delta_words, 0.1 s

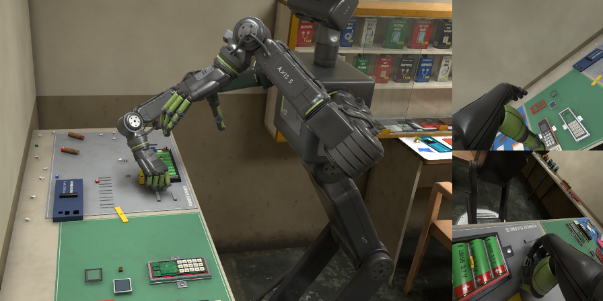R -160 837 1456, 0 100 0, 79 0 -61, 8, tips 18 30 107, 18 62 108, 7 44 67, -9 40 60, -21 40 54. L -36 429 1020, 0 100 0, 97 0 24, 96, tips 15 12 123, 21 -106 124, 4 -106 125, -13 -107 122, -28 -104 102. Base. Camera 840, 3 43 90, 100 -7 0

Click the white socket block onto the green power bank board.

R up 14 close 8t500505497i501493497m500500497r499501497l500501498 L right 0 B500500500
